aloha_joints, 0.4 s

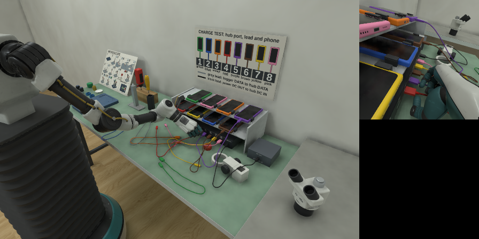R joints 19 28 54 -27 -66 123, 447 -629 773, 34 -30 -89, -39 -91 16, 11, tips 18 29 107, 17 65 108, 7 44 73, -10 41 63, -22 39 57. Torso joints 359. Base. Camera -433 -944 1442, 77 36 -52, 41 -91 -4
[0.331, 0.486, 0.949, -0.477, -1.153, 2.146, 0.11, 0.018, 0.029, 0.107, 0.017, 0.065, 0.108, 0.007, 0.044, 0.073, -0.010, 0.041, 0.063, -0.022, 0.039, 0.057, 0.359, 0.000, 0.000, 0.000]

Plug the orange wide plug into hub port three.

[0.294, 0.465, 1.174, -0.452, -1.464, 2.190, 0.13, 0.018, 0.027, 0.107, 0.017, 0.067, 0.107, 0.006, 0.043, 0.074, -0.010, 0.041, 0.066, -0.021, 0.040, 0.058, 0.359, 0.000, 0.000, 0.000]
